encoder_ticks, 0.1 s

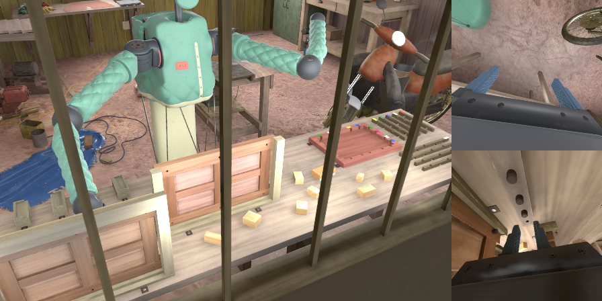R joints 72 55 -75 54 112 -83 -91, 908 -616 77, 4 50 -87, -100 8 0, 28. L joints 87 15 79 124 86 101 41, 247 766 284, 0 0 -100, 0 100 0, 110. Torso joints 666. Base. Camera 1906 -812 1038, -73 43 -54, 51 86 0
2870,2676,1194,2665,3319,1102,1018,28,3038,2221,2952,3458,3029,3202,2512,110,666,0,0,2048

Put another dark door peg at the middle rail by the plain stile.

2867,2673,1195,2662,3319,1104,1016,28,3038,2221,2952,3458,3029,3202,2512,110,666,0,0,2048
